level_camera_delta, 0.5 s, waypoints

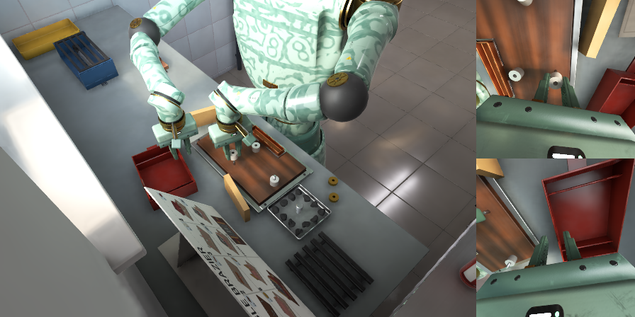R -206 745 624, -1 100 1, -89 -1 -45, 30. L -55 754 620, 0 100 0, -91 0 -41, 23. Base. Camera 828, -4 78 62, 100 5 0

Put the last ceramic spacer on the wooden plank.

R500500500 L500522500500500500478 B500500500
